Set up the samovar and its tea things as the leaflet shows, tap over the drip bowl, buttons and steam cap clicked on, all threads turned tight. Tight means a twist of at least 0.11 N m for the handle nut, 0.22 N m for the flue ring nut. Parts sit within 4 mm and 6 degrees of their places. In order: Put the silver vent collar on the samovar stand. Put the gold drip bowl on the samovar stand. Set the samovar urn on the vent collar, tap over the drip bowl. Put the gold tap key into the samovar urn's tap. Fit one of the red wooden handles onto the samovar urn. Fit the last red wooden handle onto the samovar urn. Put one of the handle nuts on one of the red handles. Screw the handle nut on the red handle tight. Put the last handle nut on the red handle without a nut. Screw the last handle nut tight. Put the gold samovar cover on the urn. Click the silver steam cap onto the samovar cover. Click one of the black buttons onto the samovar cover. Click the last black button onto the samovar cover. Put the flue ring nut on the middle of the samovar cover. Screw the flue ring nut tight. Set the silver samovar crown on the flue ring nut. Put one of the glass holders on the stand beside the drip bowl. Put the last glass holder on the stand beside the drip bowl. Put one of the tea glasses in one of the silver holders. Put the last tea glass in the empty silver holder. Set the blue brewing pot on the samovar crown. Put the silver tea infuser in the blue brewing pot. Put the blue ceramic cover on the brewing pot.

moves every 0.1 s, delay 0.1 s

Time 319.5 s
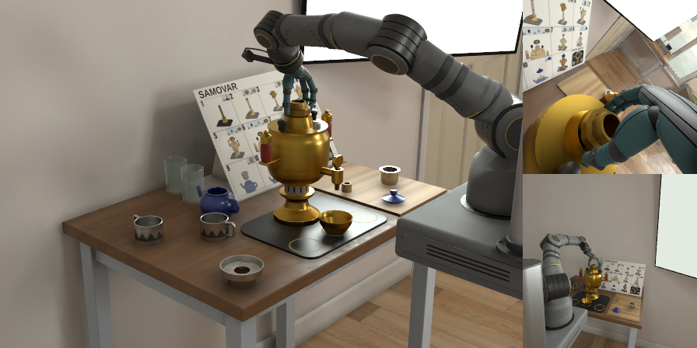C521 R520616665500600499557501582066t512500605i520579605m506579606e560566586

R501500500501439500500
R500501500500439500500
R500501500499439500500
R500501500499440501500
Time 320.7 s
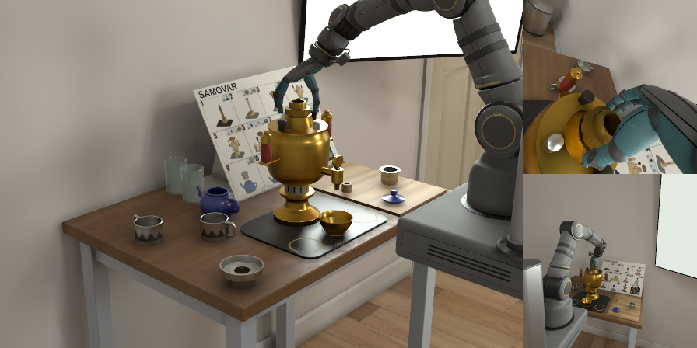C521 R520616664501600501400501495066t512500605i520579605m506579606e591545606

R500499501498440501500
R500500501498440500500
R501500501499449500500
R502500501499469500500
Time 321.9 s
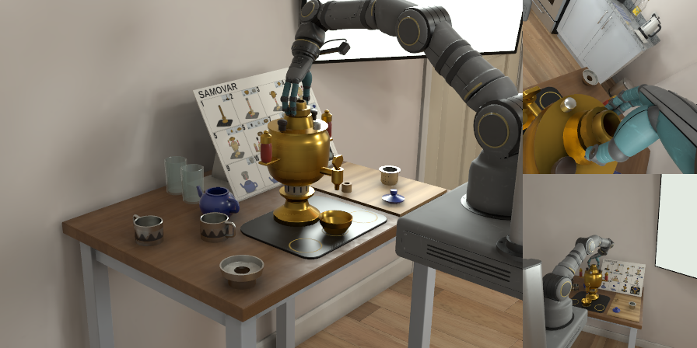C521 R520616664500600500446500416052t512506605i521571606m506571606e580566627

Rt501517499i499494500m500494498
Rt501519498i499492499m500491498
R500500501500510500500i499491499m500490498e502489492
R500500500500530500500t502518498i499490499
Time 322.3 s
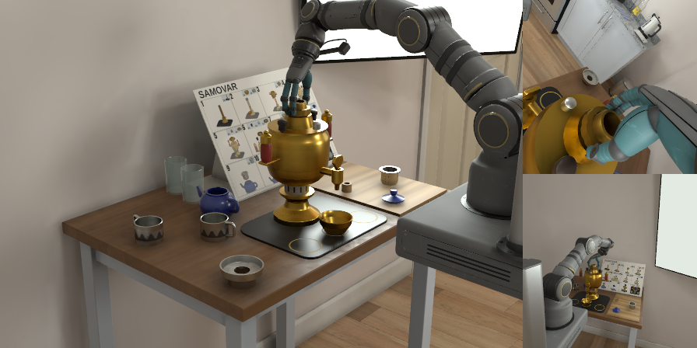C521 R520616665500600500443500418051t512508605i520571605m506571605e580565626

R500499500500550500500
R501499500500560500500
R501499500500562500500
R501500500500562500500
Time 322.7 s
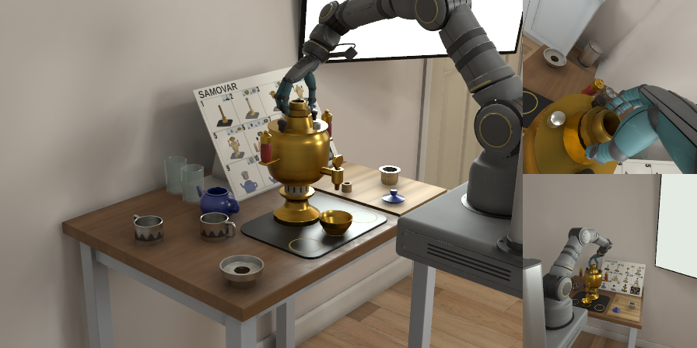C521 R520616665500600500404500472051t513508605i521571605m506571605e588549613

R501500500501561500500
R501500500501558500500
R501500501501555500500
R500500501500552500500
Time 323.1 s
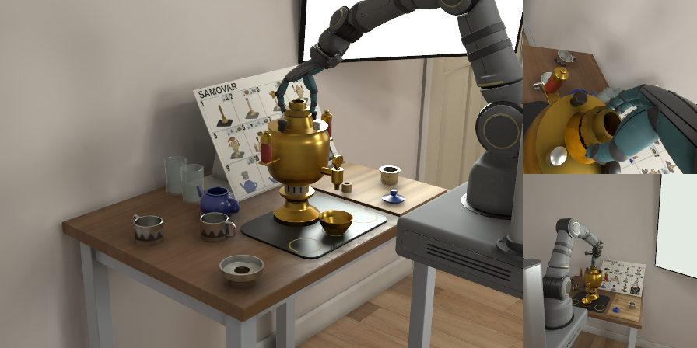C521 R520616664501600500407501538050t512508605i521571605m506571605e593543602

R500500501500551500500
R500500501500553500500e472507467
R500500501501557499500
R500499501502561498500
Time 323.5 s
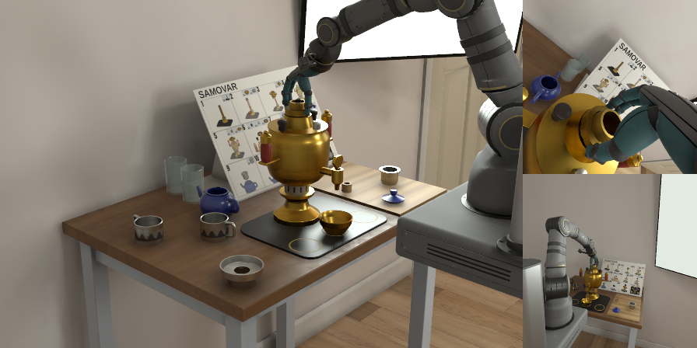C521 R520616664499600498451502587050t513508605i521571605m506571605e589542592

R500498502502562498500
R500498502502563498500
R500498502501563499500
R500498502501563499500
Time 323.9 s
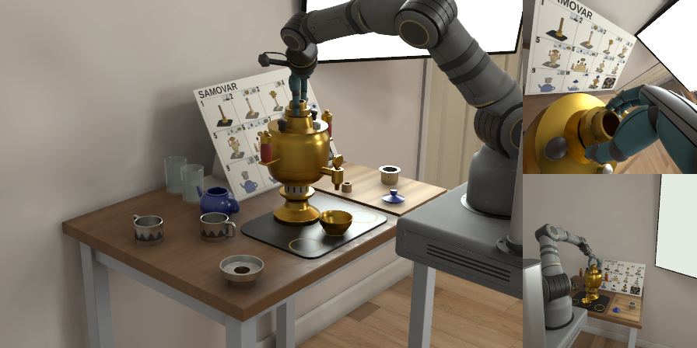C521 R520616664499600499527501596051t513507605i521570605m506570605e571553582

R500498502500562499500
R500499501500549498500
R501499501500527498500
hold
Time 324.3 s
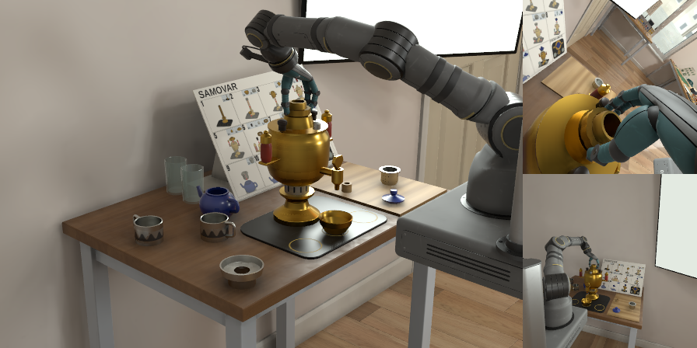C521 R520616664499600500583500556051t510507605i520570605m505570605e558570592

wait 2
Rt503513499i499495500m500495499
Rt501504500i500499500m500498500
Rt500499500i500501500m500501500
Rt500499500i500501500m500502500
Rt500499500i500502500m500502500
Rt500499500i500503500m500503500
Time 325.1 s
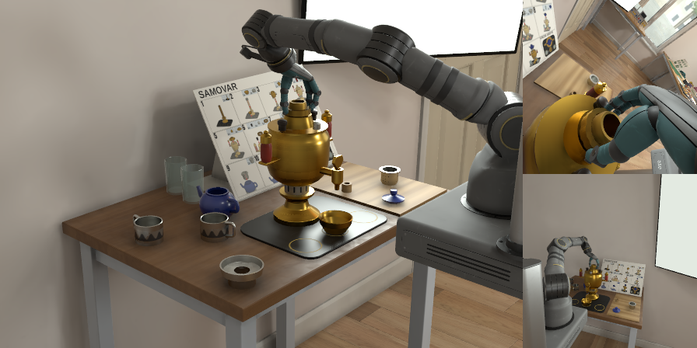C521 R520616665500600500585500553055t511504605i520571605m505572605e557572594

Rt501495500i500507500m500506500
Rt501494500m500506500
Rt502495500
Rt501499500
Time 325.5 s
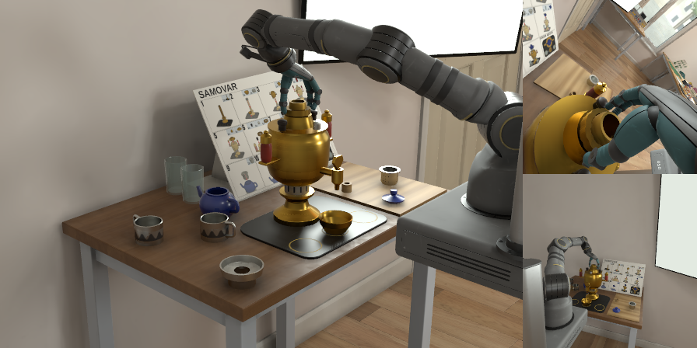C521 R520616665500600500585500553065t511499605i520577605m505578605e557572595

R500500500500499500500t501501500
R500500500500493500500
R500500500500483501500
R501500501499467501500
R501500501500452500500
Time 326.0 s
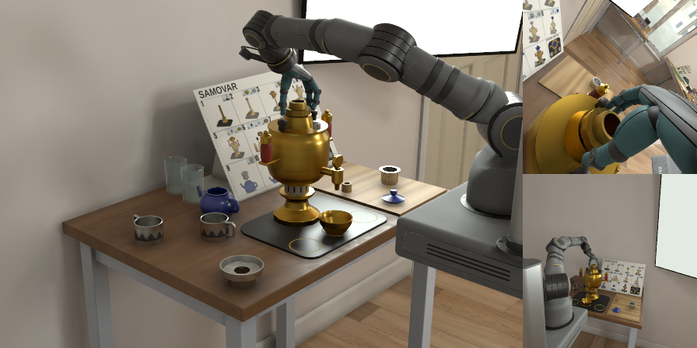C521 R520616665500600500579500561066t512500605i520578605m505579605e558570592

R502499500500443500500
R501500500500440500500
R501500500500439500500
R501501500500439500500
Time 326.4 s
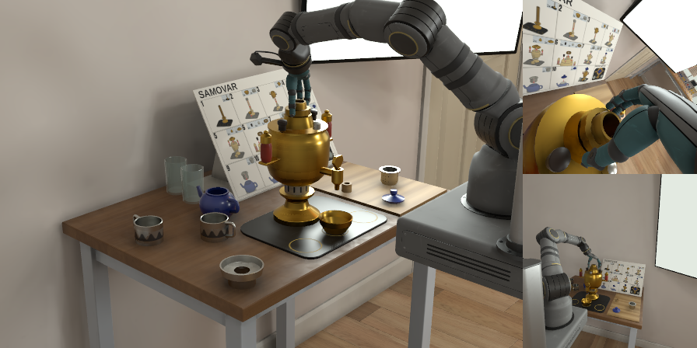C521 R520616665500600499526501597066t512500605i520578605m505579605e569555582

R501501500500440501500
R501500501500442501500
R500498501500445501500
R501497502500448501500
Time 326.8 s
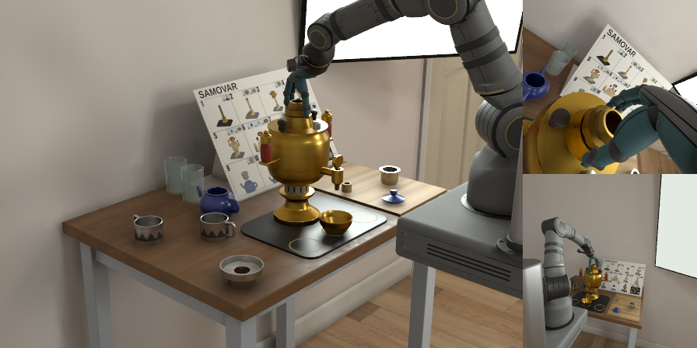C521 R520617664501600499452501588066t512500605i520578605m505579605e586543590

R501497502500447501500
R500497502500444502500
R499498501499441502500
R499498501499440502500e486519537
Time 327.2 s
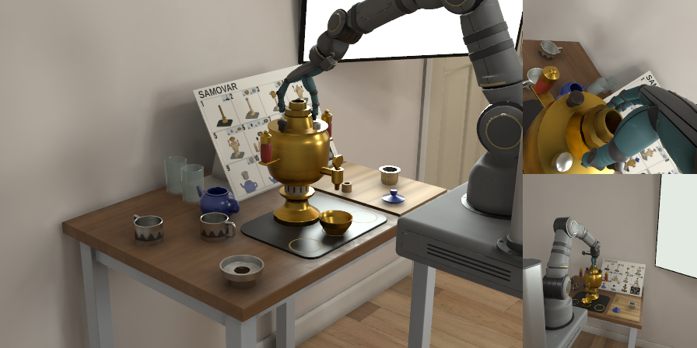C521 R521616664502600500408502538066t512500605i520578605m505579605e593543601

R499499502499439501500
R499499501499439501500
R500499501498439501500
R501500501498440500500
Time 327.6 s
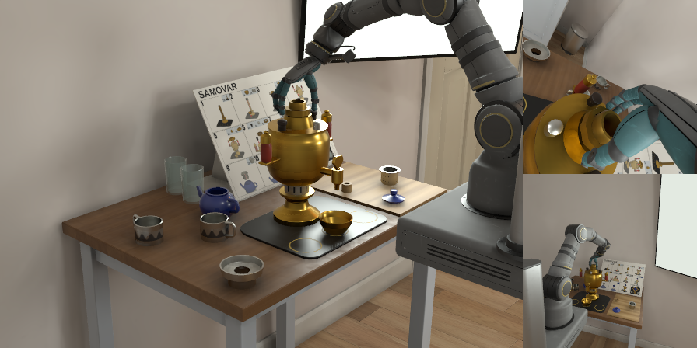C521 R520616664500600501411501454066t512500605i520578605m505579605e585554619

R502500501499453500500
R502501501499474500500
R502500500499491500500
Ri500499500
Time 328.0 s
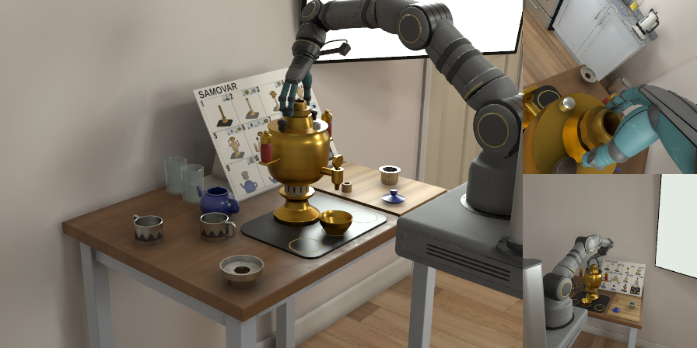C521 R520616665500600500445500416066t512500605i520578605m505579605e580565627

Rt500506500i500494500m500494500
Rt500511500i500488500m500488500
Rt500512500i500488500m500488500
Rt500511500i500493500m500488500
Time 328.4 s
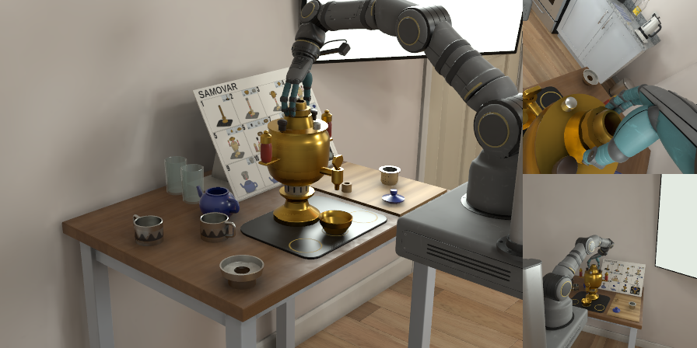C521 R520616664500600500446500416056t513504605i520573605m505574605e580565627

Rt500503500i499499500m500499500
Rt500510500i499496500m500496499
Rt501517499i499493500m500493498
Rt501518498i499491499m500491498
R500499501500513500500t501518498i499490499m500490498
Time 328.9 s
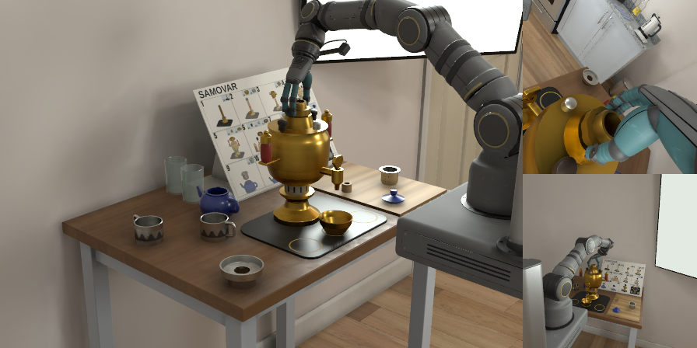C521 R520616664500600500445500416051t513507605i520571606m505571606e580565627

R500499501500535500500
R500499501500553500500
R501499501500561500500
R501499501500562500500
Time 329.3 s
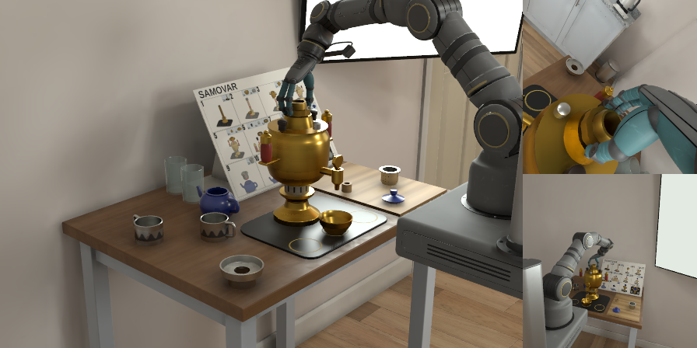C521 R520616664500600500414500448050t514508605i521571605m506571605e587552617

R501499501501562500500
R501499501501561500500
R501499501501558500500
R501500501500555500500
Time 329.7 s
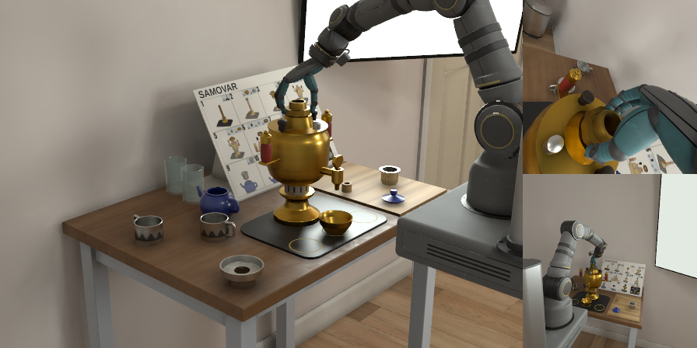C521 R520616664501600500403501524050t513508605i521571605m506571605e593543602

R501500501500552500500e492496470
R500500501500551500500
R500500501501553499500
R500499502501558499500
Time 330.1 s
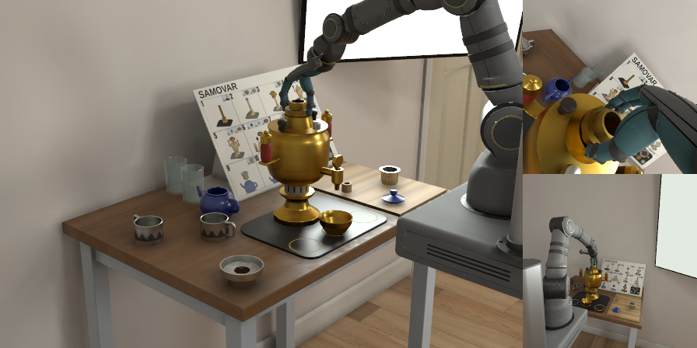C521 R520616664500600498433501574050t513508605i521571605m506571605e591542594

R501499502502561499500
R501498502502563499500
R501498502501563498500
R500498502501563499500
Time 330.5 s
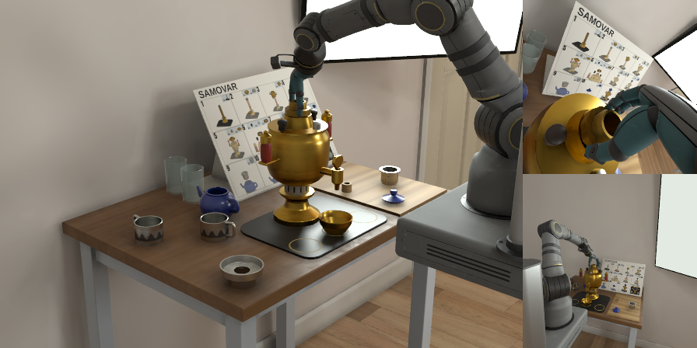C521 R520616664499600499511501599050t514507605i521570605m506570605e571553583

R501498501500563499500
R501498501500561499500
R501499500500544499500
R501499500500523499500
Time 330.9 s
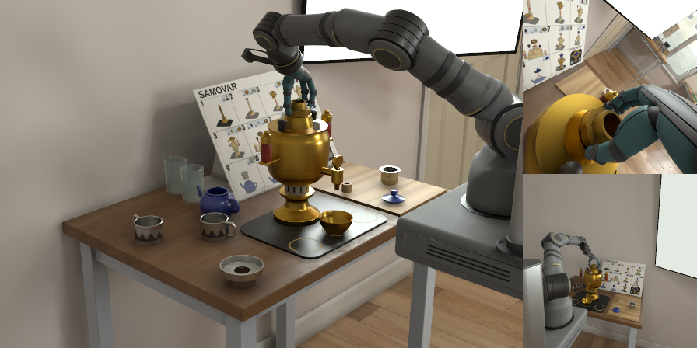C521 R520616665500600500578500562050t512507605i520570605m505570605e558570593

hold
hold
hold
hold
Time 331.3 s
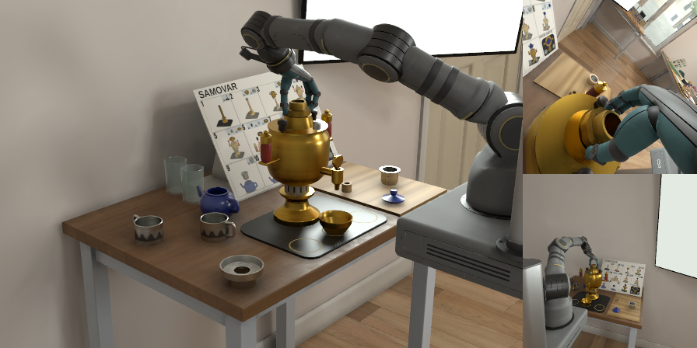C521 R520616664500600500585500553050t512507605i521570605m505570605e557571595

hold
R501497500
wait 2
Rt501516499i499493500m500493499
Rt500507500i500497500m500497500
Rt500499500i500501500m500501500
hold
Rt500498500i500502500m500502500
R501499501t500498500i500502500m500502500
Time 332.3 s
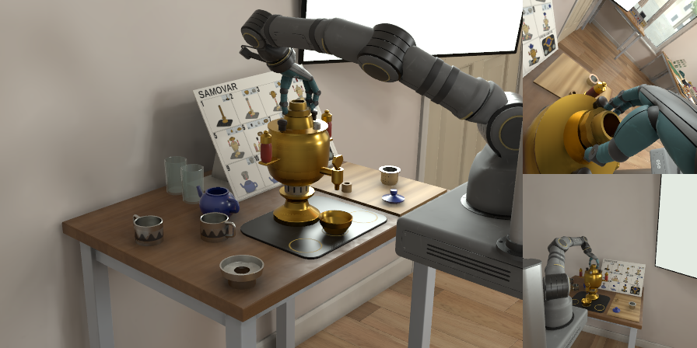C521 R520616664500600500585500553054t513505605i521572605m506572606e557571595

Rt500496500i500505500m500505500
Rt500494500i499506500m500506500
Rt500496500
hold
